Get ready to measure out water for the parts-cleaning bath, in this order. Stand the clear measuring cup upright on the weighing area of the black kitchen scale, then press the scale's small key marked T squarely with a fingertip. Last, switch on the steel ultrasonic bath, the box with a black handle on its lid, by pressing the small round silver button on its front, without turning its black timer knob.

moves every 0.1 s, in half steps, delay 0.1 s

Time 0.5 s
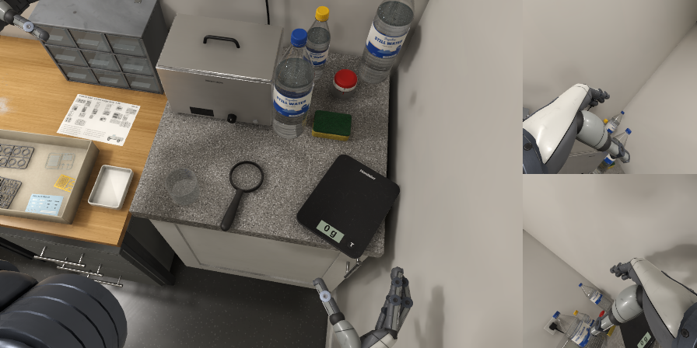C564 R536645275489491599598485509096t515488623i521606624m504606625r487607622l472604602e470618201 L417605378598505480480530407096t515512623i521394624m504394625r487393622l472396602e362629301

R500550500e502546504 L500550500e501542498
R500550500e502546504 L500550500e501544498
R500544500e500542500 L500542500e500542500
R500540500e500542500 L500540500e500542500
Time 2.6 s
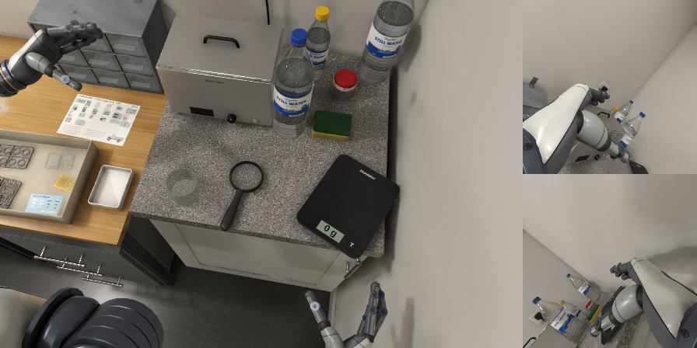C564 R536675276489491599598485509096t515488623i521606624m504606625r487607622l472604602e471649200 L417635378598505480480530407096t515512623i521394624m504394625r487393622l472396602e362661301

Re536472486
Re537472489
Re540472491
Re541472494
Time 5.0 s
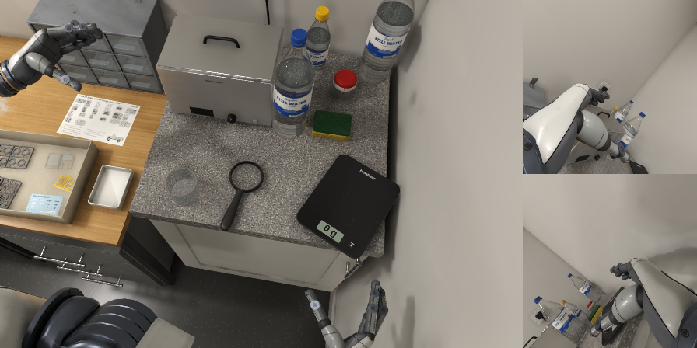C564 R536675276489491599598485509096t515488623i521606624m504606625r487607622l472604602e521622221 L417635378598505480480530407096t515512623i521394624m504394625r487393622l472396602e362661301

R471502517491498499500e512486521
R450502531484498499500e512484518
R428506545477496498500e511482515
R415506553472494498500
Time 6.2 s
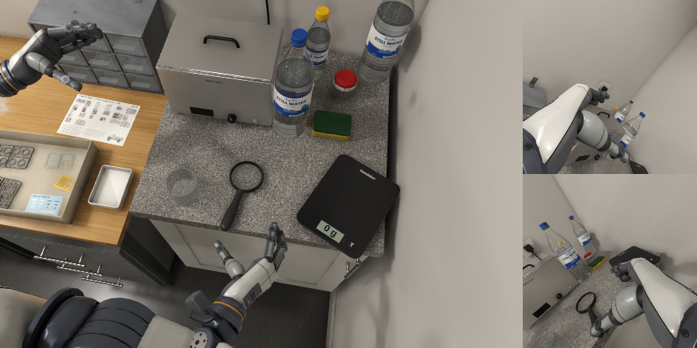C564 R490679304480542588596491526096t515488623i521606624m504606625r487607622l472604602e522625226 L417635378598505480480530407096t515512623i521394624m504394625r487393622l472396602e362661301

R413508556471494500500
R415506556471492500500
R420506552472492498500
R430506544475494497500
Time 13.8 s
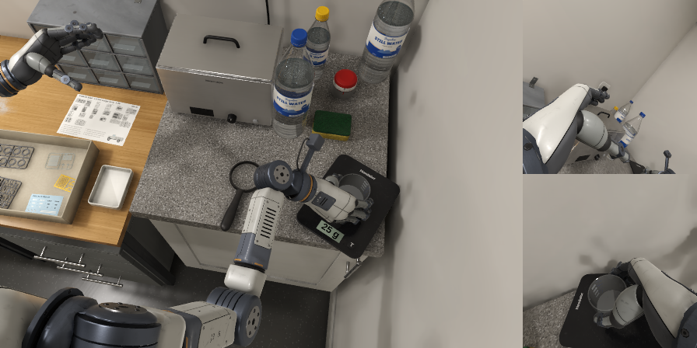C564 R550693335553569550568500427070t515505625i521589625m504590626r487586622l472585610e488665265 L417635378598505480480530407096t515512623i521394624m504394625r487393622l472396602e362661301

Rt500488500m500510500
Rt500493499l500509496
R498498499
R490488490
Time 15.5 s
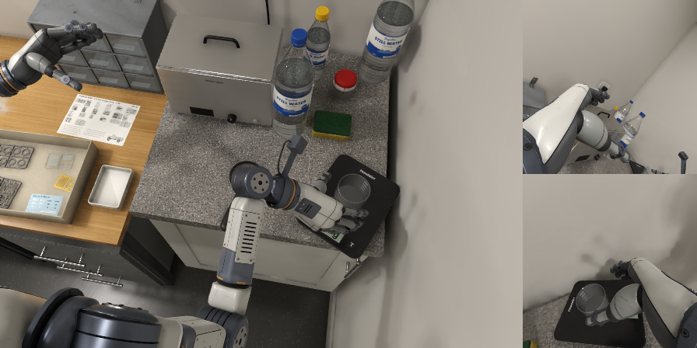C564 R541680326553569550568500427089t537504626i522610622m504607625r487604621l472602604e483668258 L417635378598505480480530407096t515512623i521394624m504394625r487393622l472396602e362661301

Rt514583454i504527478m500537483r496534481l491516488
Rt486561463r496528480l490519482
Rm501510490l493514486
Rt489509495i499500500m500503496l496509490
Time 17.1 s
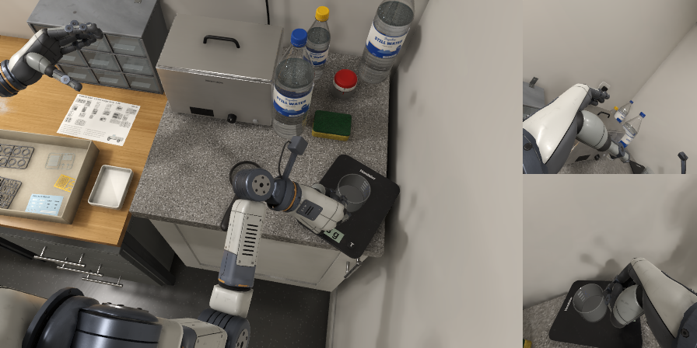C564 R541681324551572548571497430000t521544580i518547624m506544574r490540567l478539560e483668256 L417635378598505480480530407096t515512623i521394624m504394625r487393622l472396602e362661301

R507508476470480501500e496500481
R508508474470480501500
R510510475470480501500
R510512475469480503500e506500480
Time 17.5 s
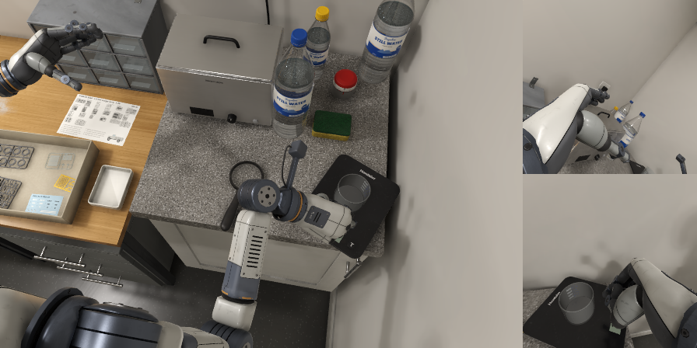C564 R543683319544581538581483443000t521544580i518546624m506544574r490540566l478539560e485668252 L417635378598505480480530407096t515512623i521394624m504394625r487393622l472396602e362661301

R508510474467480502500e501500481
R507510476470480501500
R510514475470480501500
R507522476469480503500
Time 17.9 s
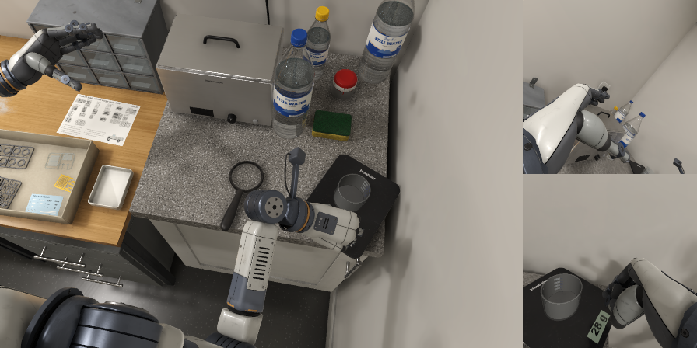C564 R544686313538589525588473461000t521544580i518546624m506544574r490540566l478539560e487667247 L417635378598505480480530407096t515512623i521394624m504394625r487393622l472396602e362661301

R506528477470480501500e499498480
R506534477473480501500e491502482
R506534480477484501500
R506528485482488502500
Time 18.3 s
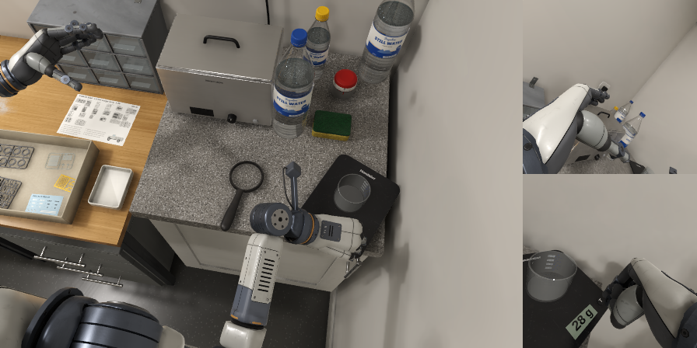C564 R546693307535593510593467481000t521544580i518546624m506544574r490540566l478539560e488666242 L417636378598505480480530407096t515512623i521394624m504394625r487393622l472396602e362661301

R504520491487492501500
hold
hold
hold
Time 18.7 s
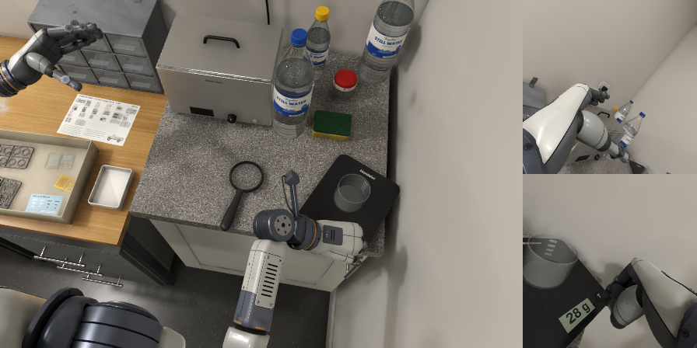C564 R546696305534594505594467488000t521544580i518546624m506544574r490540566l478539560e489665240 L417635378598505480480530407096t515512623i521394624m504394625r487393622l472396602e362661301

R500502500
R503504502
R506506502
R508506503
R508506503
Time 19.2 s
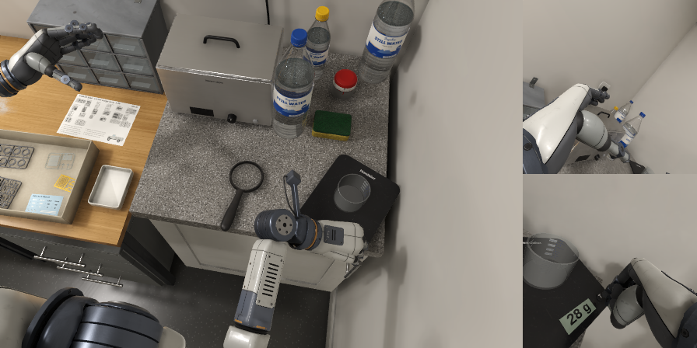C564 R547697306534594505594467488000t521544580i518546624m506544574r490540566l478539560e489665240 L417635378598505480480530407096t515512623i521394624m504394625r487393622l472396602e362661301

R508506503
R504508501
R503510499
R500510500
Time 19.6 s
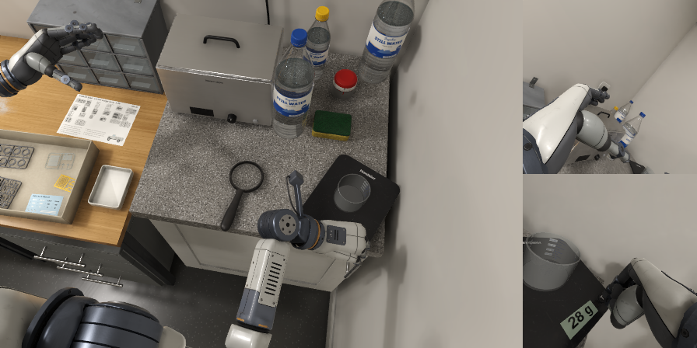C564 R548699306534594505594467488000t521544580i518546624m506544574r490540566l478539560e489665241 L417635378598505480480530407096t515512623i521394624m504394625r487393622l472396602e362661301

R500508500
R500508500
R500508500
R498508499
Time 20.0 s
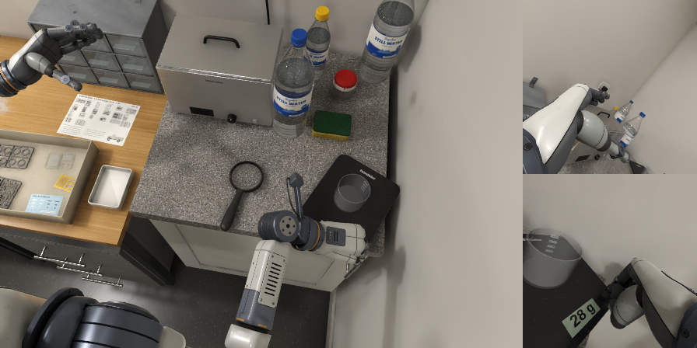C564 R548701306534594505594467488000t521544580i518546624m506544574r490540566l478539560e489666241 L417635378598505480480530407096t515512623i521394624m504394625r487393622l472396602e362661301

R500508500
R500508500
R500508500i499502501
R500510500
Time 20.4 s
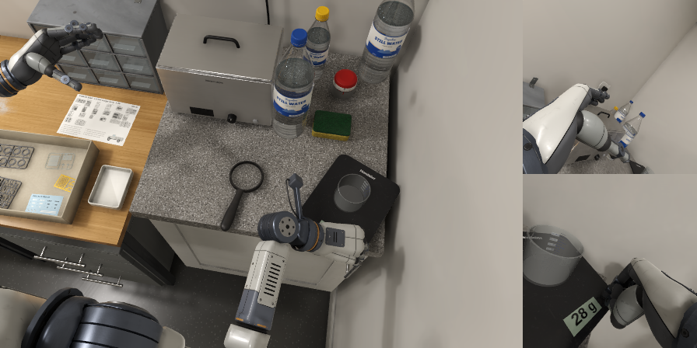C564 R548702306534594505593467488000t521544580i518546624m506544574r490540566l478539560e489666241 L417635378598505480480530407096t515512623i521394624m504394625r487393622l472396602e362661301

R500500500
Ri499502501
hold
R501502498
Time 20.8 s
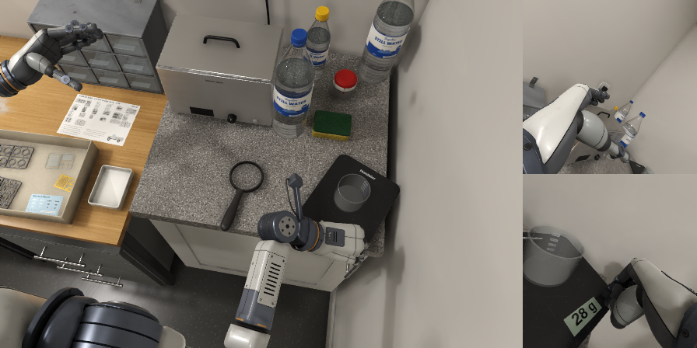C564 R548702306534594505594467488000t521544580i517548625m506544574r490540566l478539560e489666241 L417636378598505480480530407096t515512623i521394624m504394625r487393622l472396602e362661301

hold
hold
R500476500i499502501
R500456500
R500464500i500501500
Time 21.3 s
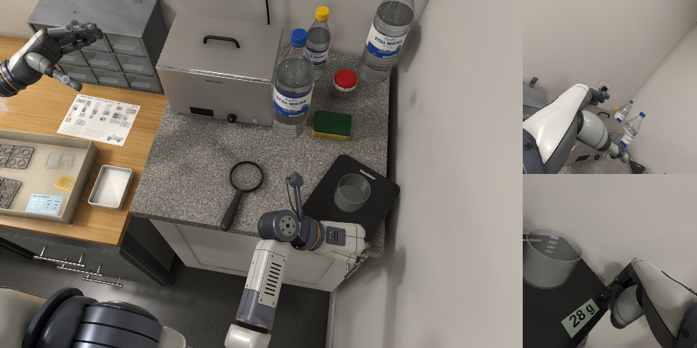C564 R548698306534594505594467488000t521544580i517548625m506544574r490540566l478539560e489666241 L417635378598505480480530407096t515512623i521394624m504394625r487393622l472396602e362661301

Ri500499500
hold
hold
R487488515507498500500
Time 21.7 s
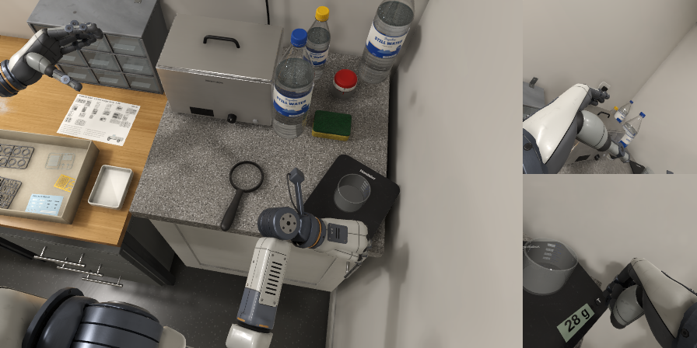C564 R548695306534594505594467488000t521544580i517548625m506544574r490540566l478539560e490665241 L417635378598505480480530407096t515512623i521394624m504394625r487393622l472396602e362661301

R473476532514494500500
R456472550520490499500
R444474563523488499500
R436482572526488498500
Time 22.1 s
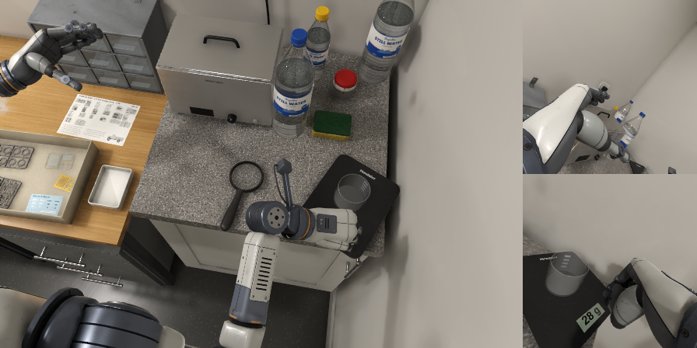C564 R541691314534593517594468489000t521544580i517548625m506544574r490540566l478539560e488666242 L417635378598505480480530407096t515512623i521394624m504394625r487393622l472396602e362661301

R434494574526488498500
R437500573524488500500
R436500575524488500500
R437500573524488500500
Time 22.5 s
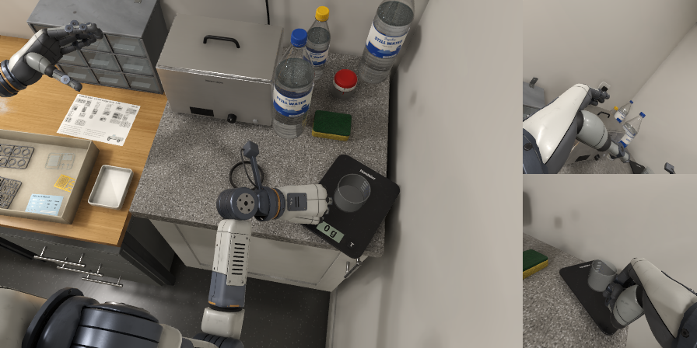C564 R527688331532587537595469491000t521544580i517548625m506544574r490540566l478539560e481669248 L417635378598505480480530407096t515512623i521394624m504394625r487393622l472396602e362661301

R436504572524488500500e479504527
R436508572524488500500e497500529
R437514573523490499500e501498534
R440518573522490500500e504496539
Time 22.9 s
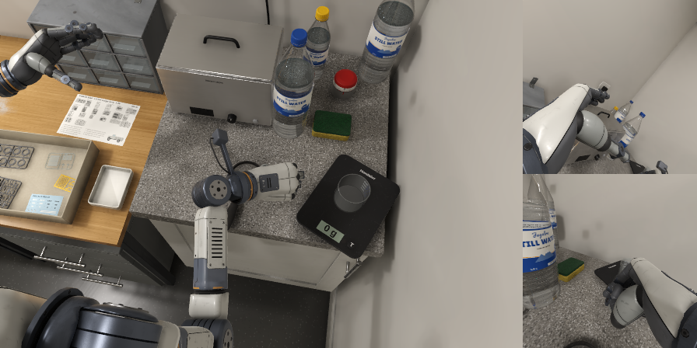C564 R513689348529579555595470494000t521544580i517548625m506544574r490540566l478539560e477670254 L417636378598505480480530407096t515512623i521394624m504394625r487393622l472396602e362661301

R438522572522490500500e505492545
R442524569520490499500e505490549
R444526571520490499500e502486557
R456532571519490501500e493486556
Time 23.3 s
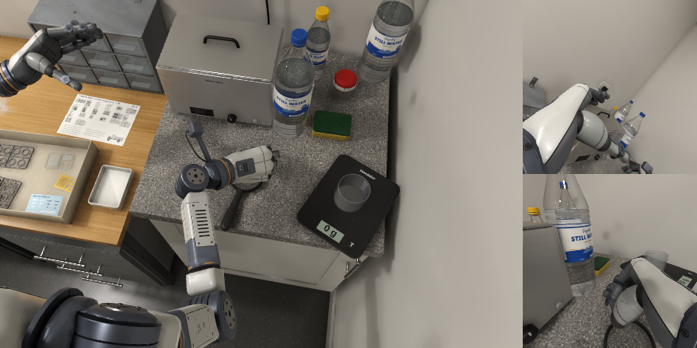C564 R499693364525569568595470496000t521544580i517548625m506544574r490540566l478539560e478668264 L417635378598505480480530407096t515512623i521394624m504394625r487393622l472396602e362661301

R473536567519492501500e484486555
R489534555516494501500
R498526538512494501500
R502516518
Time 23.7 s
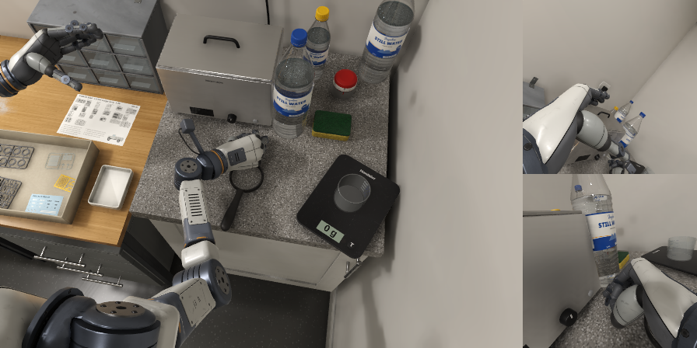C564 R494700378520560578595470498000t521544580i517548625m506544574r490540566l478539560e475665276 L417636378598505480480530407096t515512623i521394624m504394625r487393622l472396602e362661301

hold
R500500500
R500500500
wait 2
R499498504
